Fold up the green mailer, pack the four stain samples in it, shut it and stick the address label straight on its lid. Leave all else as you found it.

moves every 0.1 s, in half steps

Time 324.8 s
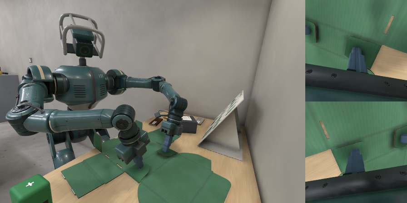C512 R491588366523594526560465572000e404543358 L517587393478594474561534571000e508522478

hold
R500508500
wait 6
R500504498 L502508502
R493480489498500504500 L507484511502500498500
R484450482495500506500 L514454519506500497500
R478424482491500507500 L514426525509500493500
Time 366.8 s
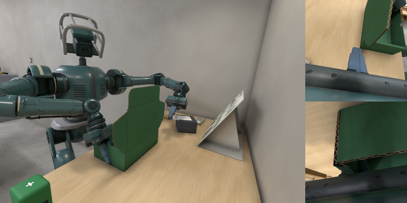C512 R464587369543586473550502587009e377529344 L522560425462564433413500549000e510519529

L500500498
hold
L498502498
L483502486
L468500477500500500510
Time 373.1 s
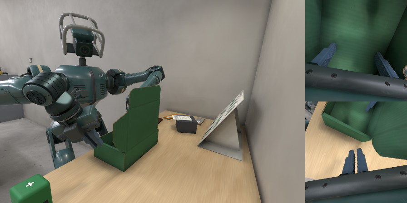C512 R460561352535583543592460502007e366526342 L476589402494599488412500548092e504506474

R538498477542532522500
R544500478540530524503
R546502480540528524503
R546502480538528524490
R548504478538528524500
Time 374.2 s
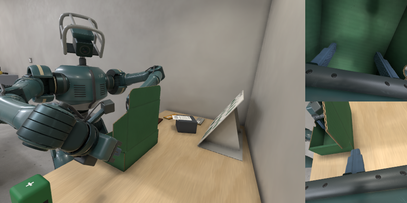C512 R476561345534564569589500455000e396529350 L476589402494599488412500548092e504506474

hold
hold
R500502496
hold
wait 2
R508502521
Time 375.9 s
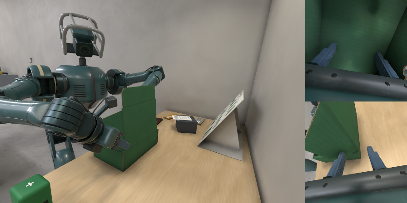C512 R474561358534564569590500456053e385531346 L476589402494599488413500548092e504506474

R510500541502500500494
R518500542
R523500538500500500482
R523500530
R522500522500500500482
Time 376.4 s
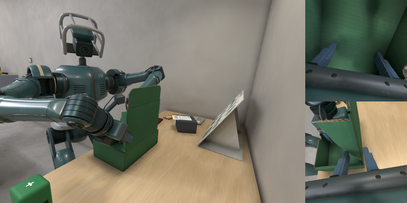C512 R478561367534564569590500456033e387531347 L476589402494599488413500548092e504506474

R517502512
R514502505502500500484
R510502503
R508502501500500500494
R508502501
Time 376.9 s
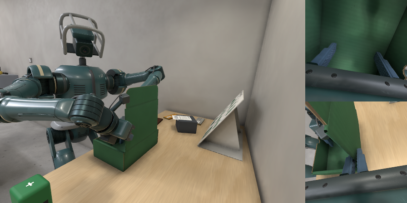C512 R481561369534564569590500456006e389531348 L476589402494599488412500548092e504506474

hold
hold
R506502503
R506502503500500500490
hold
R504502504
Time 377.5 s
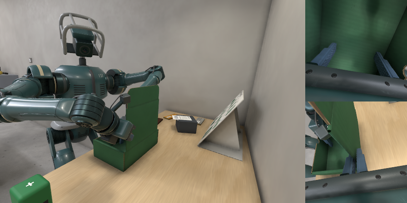C512 R481561369534564569590500456005e390531348 L476589402494599488412500548092e504506474

hold
R506502505
R506502505500500500511
R502502504
R498502500500500500527
R495502491
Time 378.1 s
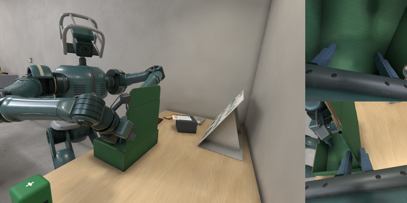C512 R481561369534564569590500456025e389531348 L476589402494599488412500548092e504506474

R495502489502500500526
R491502485
R484502478500500500518 L500506502
R469500461 L502462502
R451496447 L500410504502500500497
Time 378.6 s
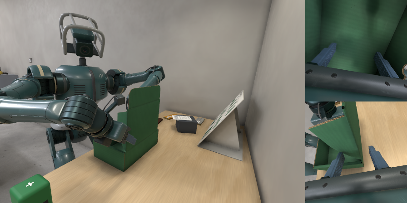C512 R477561364534564569590500456060e386531346 L476587402493599488412500548092e504505474

R425488447494502503500 L489384515502500498500
R408484455485500509500 L473398534508500497482
R411484468470500515500 L458432560515500493500e482442520
R421486481460500522500 L456460584517500492500e483446527
R429484487453500526500 L489482601515498493500
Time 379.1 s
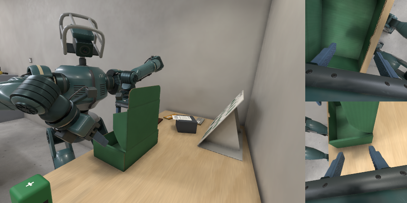C512 R456557354527578556589501455060e369525342 L469565414498600496412500548091e501490482

R431484488449500527500e468448499 L528490611508498497500
R431486488449500527500e474450502 L558496616504496498500
R431484488451500528500e478454504 L566498615
R429484485451500528500 L570502615502496500500
R435484486453500526500 L570506615502496500500
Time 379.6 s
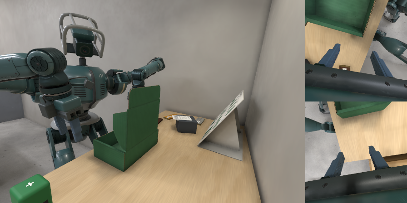C512 R437553351505599515589503454060e361513343 L481563443500600500411500545074e506492512

R459490492470500515500 L568510615502494500500
L566512613502494500500e478558635
L566516611502494498500e468570628
R502502500500498502500 L564520610502494498500e461590619
L564522612502492500500
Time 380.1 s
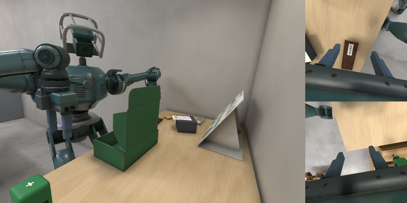C512 R432551350498600502589503454060e360511343 L498566472500600499409500541074e500510547

L560522608502492500500
L538514568
L514506527
L504502504
hold
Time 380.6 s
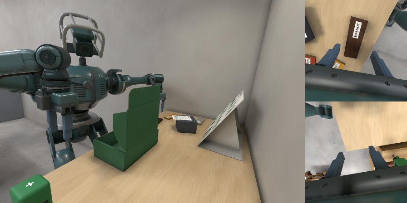C512 R432551350497600502589503454060e360511343 L506569486499600500407499538074e492522559

hold
hold
R500500502
hold
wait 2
L504544500500502500500
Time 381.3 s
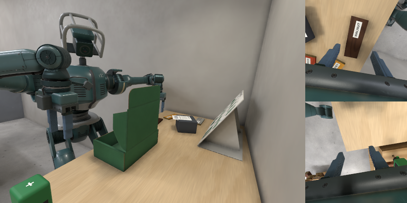C512 R432551350497600502589503454060e360511343 L506569486499600500407499538074e492522559

R498500502 L508584503500504500500
R500500502 L506592503
L502572500
L500550500
L500532500500500500474
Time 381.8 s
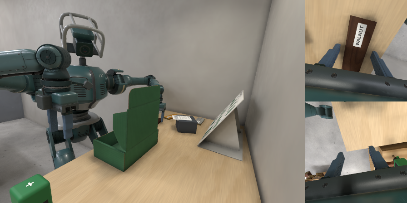C512 R432551350498600502589503454060e360511343 L507588487499600501408499539074e492524559

L500516500
hold
hold
hold
hold
L498500500500500500496
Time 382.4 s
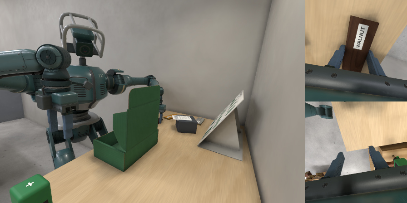C512 R432551350498600502589503454060e360511343 L507590487499600500408499539051e492524559

hold
L500496500
L502476500
L500448500
L498416496
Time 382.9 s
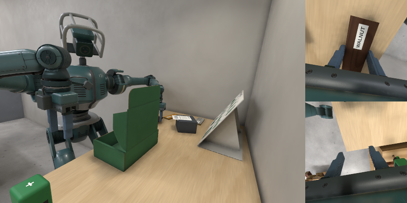C512 R432551350497600502589503454060e360511343 L507585487499600500408499539051e492524560

L495398489
L479410464500502500500
L462436436500504500500
L446462407500506500500
L438480390500508502500
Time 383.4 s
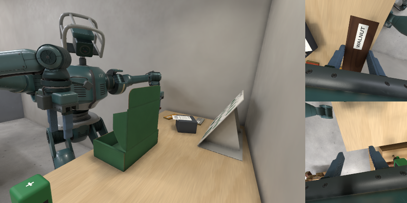C512 R432551350497600502589503454060e360511343 L502566477500600500409500541051e499514549

L432490385500508502500
L430492385498506502500
L428494383498504502500e527448362
L430498383498504500500e513452357
L430500383498504500500e501464357
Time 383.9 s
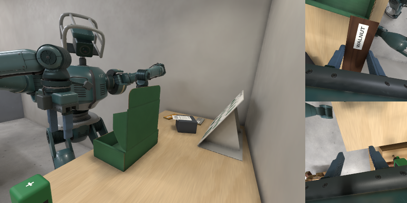C512 R432551350497600502589503454060e360511343 L482563445500600501411499546051e508499514

L432502385e489476360
L442504390498502502500e482486374
L453506397e476494389
L470506407
L488508417
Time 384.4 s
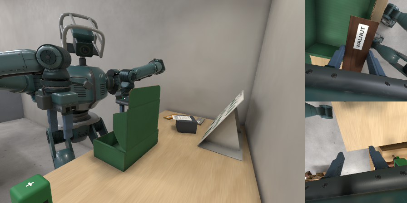C512 R432551350497600502589503454060e360511343 L469564418500600501412499548051e503496482

L509508426
L522510434
L532510441
L531510447
L521508466
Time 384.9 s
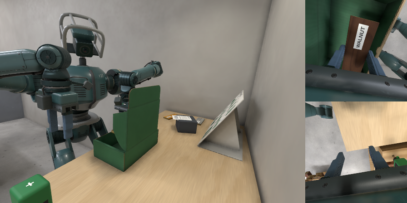C512 R432551350497600502589503454060e360511343 L474567401500600501412499548051e500500470

hold
hold
hold
L500530500
L500562498
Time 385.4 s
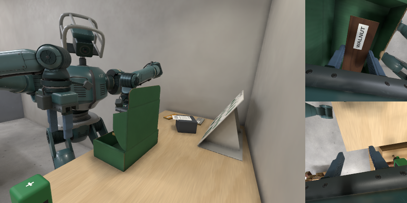C512 R432551350498600502589503454060e360511343 L475569399500600500412500547051e499502468

L500580500
L500580500
L498564500
L498546500e499516492
L500528500
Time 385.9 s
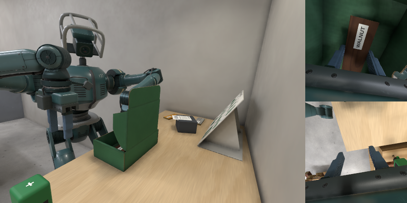C512 R432551350497600502589503454060e360511343 L474587399500600500412500548051e500510465

L500518500
hold
L500502500500500500515
hold
hold
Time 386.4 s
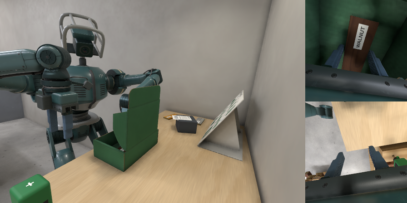C512 R432551350498600502589503454060e360511343 L474589399500600500412500548063e500511465

hold
L500492500
L500446500
L498400504500500500504
L488388521
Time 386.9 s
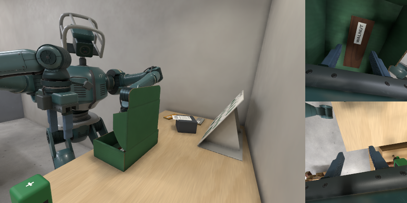C512 R432551350497600502589503454060e360511343 L474579399500600500412500548070e500506467

L476410546500500500504
L469440575
L471466598500502500500e519464574
L498482610502504500500e526478593
L530492615502506500500e530496613
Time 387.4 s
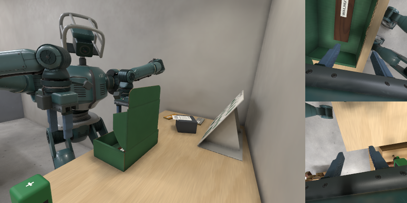C512 R432551350498600502589503454060e360511343 L469564419500600500413501549074e504496484

L556496616502508502500e528512629
L568498615502508500500e521520639
L570500613502508500500e509528637
L570504609502508500500e497536636
L573504605502508500500e486540629
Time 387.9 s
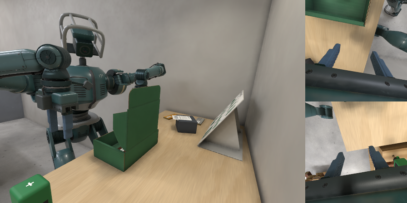C512 R432551350498600502589503454060e360511343 L485563448500600500416500555074e508501520

L571506603502508500500
L571506599502508498500
L571510597502508498500
L572510595502508500500
L572510595502506500500
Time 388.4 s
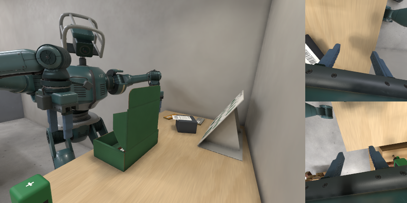C512 R432551350498600502589503454060e360511343 L503565473499600499421500561074e500515548

L572510595502506498500
L572512595502508498500
L572512595502508500500
L570510593502506500500
L570510595502506500500
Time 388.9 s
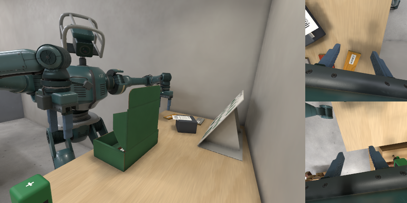C512 R432551350498600502589503454060e360511343 L519567495499600499424500565074e488526563

L572510595502508500500e470526521
L572510595502508498500e478522516
L566510586502506498500e485516511
L541508558
hold
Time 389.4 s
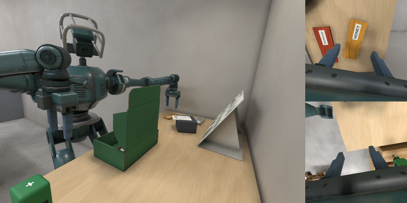C512 R432551350498600502589503454060e360511343 L537569518499600500428500570074e483531568

L504500504
hold
L502508500
L506544499500504500500
L510580497500506500500
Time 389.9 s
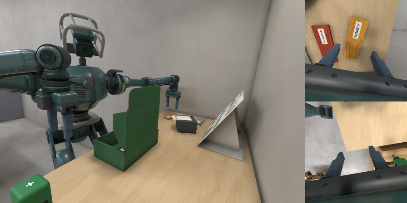C512 R432551350498600502589503454060e360511343 L538573519500600500429500571074e482531568

L510588499
L504572500
L500550500500500500500
L500532500500500500474
L500516500
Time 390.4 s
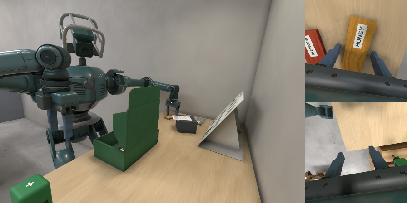C512 R432551350498600502589503454060e360511343 L539590519499600500430499572068e483530568

hold
L500500500
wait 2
L500500500500500500496
hold
L500496500
L500474500
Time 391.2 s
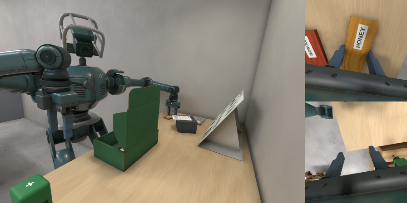C512 R432551350497600502589503454060e360511343 L539590519500600501430499572051e483530568

L500448498
L498418496
L493398491500498500500
L473410467500496500500
L453440441500494500500
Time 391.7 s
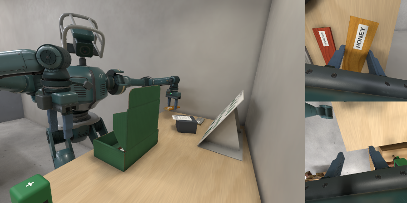C512 R432551350497600502589503454060e360511343 L537570516500600500429500571051e483529567

L435468416500492500500
L425486401500490502500
L419494394500490502500
L418496392500490502500
Re500502500 L418496392498490500500e547456448
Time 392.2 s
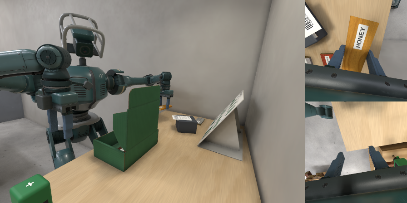C512 R432551350497600502589503454060e360511343 L517565491500600501424499564051e492523560

L417496394498488502500e550448434
L417492394498488502500e552442420
L416496392498490502500e551442406
L418496390498490500500e546438392
L420496390498490502500e537440379
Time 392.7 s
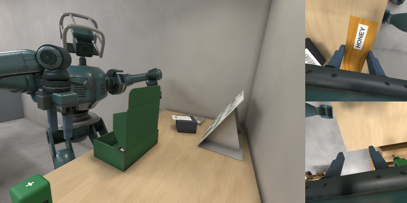C512 R432551350497600502589503454060e360511343 L496564464500600501417500556051e505508537

L422498388498492502500e528446368
L422500386498492502500e517452361
L424502385498492502500
L428502385498494502500
L436504388498494502500
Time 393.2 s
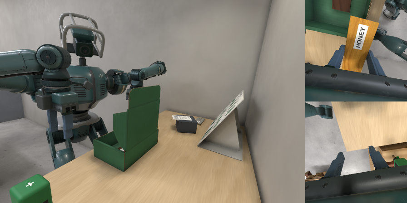C512 R432551350497600502589503454060e360511343 L476563435500600501414499551051e508497501

L446504391
L465506398498496502500e471494397
L482508410
R500500500 L503510420498498500500
L521510428
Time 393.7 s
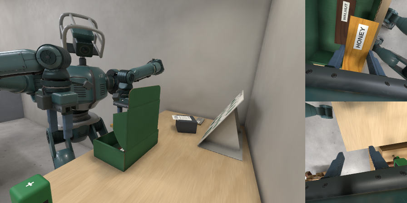C512 R432551350497600502589503454060e360511343 L468565411499600501412499548051e501497476

L532510435
L533510443
L521508464
hold
L500500498
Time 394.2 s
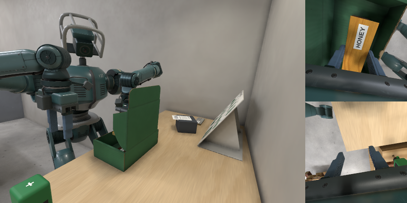C512 R432551350497600502589503454060e360511343 L474567399500600501412499548051e499501469

hold
hold
hold
L500530500
L500562500
L500580500
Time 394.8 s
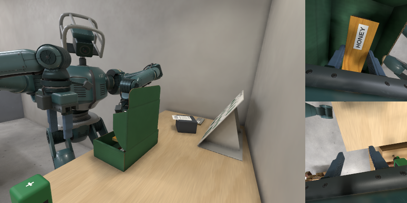C512 R432551350497600502589503454060e360511343 L474575399500600501412499548051e500503468

L500574500
L500558500
L500540500
L500520500
L500506500500500500515
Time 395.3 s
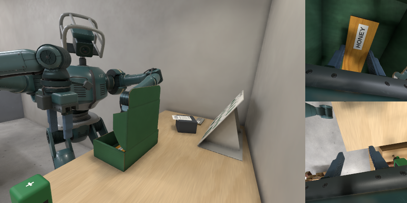C512 R432551350498600502589503454060e360511343 L474586399500600501412500548051e500510466

hold
hold
hold
hold
hold
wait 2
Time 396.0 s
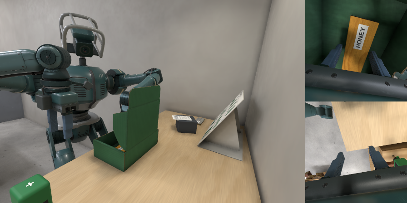C512 R432551350497600502589503454060e360511343 L474586399500600501412500548066e500510466

L500492500
L500448502
L495404508500500500504e496446520
L483398531e499438534
L471422558500500500506e506448547
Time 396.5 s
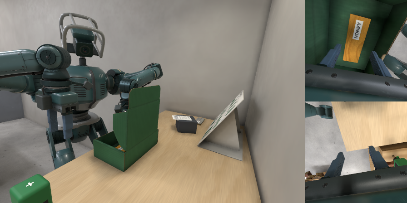C512 R432551350498600502589503454060e360511343 L473571402500600500412500548070e500501470

L468450585e516462566
L478472604e523472580
L510488613e529488601
L544494614502498500500e531502619
L564498616e526514633
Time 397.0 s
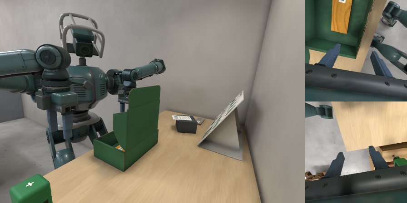C512 R432551350498600502589503454060e360511343 L472563427500600500412500547074e506496493

L570498615e515522640
L572500615e505532643
L574500615e491538644
L576500613502498500500
L578500614
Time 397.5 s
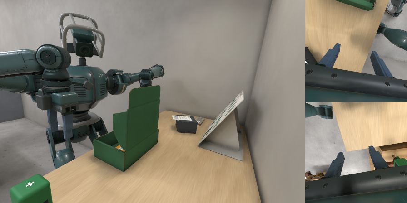C512 R432551350498600502589503454060e360511343 L491563457499600500412500547074e506504530

L578500614
L578502612502500498500
L580502610
L582502608
L589504601
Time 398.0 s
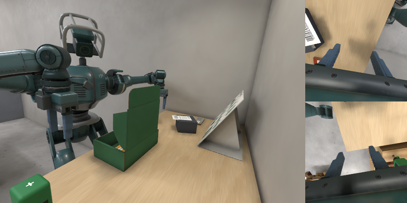C512 R432551350498600502589503454060e360511343 L511563485500600499412500547074e494521557

L596508591
L603512578504498500500
L610516566
L617518555
L624520546500498498500
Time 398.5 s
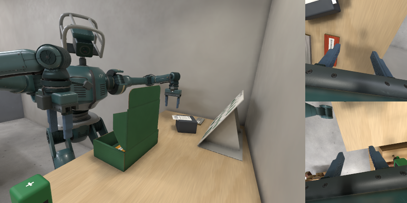C512 R432551350498600502589503454060e360511343 L538565504499600500411499546074e491524560

L627522542e534470457
L619522537502498498500
L580512525
hold
hold
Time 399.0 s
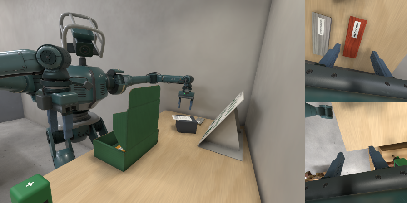C512 R432551350497600502589503454060e360511343 L560569511499600500411499545074e498518551

hold
L510544499500502500500
L514586499500504500500
L510594501
L504572500
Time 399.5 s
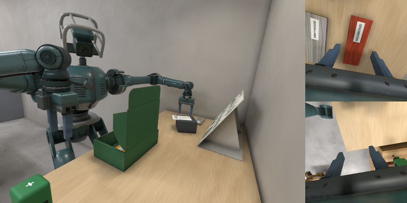C512 R432551350497600502589503454060e360511343 L562582511499600501411499546074e499520550

L500550500
L500534500500500500475
L500518500
hold
hold
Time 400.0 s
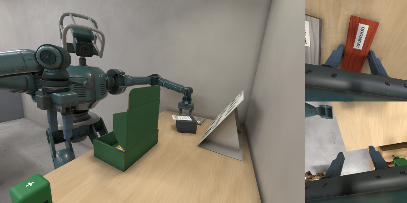C512 R432551350498600502589503454060e360511343 L563590511500600500411499546054e500522549

hold
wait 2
L500502500500500500496
L500498500
L500476500
L500448500
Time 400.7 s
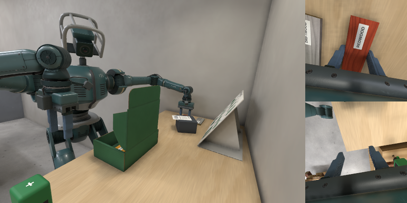C512 R432551350497600502589503454060e360511343 L562587511500600500411499546051e500521549

L498414498
L488398497
L461408488
L427434481
L400462473
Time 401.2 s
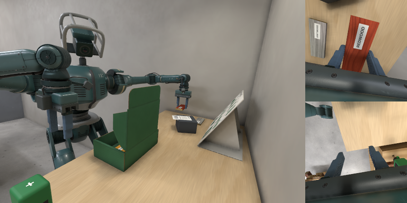C512 R432551350497600502589503454060e360511343 L552566508500600500411500546051e496520555

L383480467
L375490458
L378492451
L387494439
L394496426
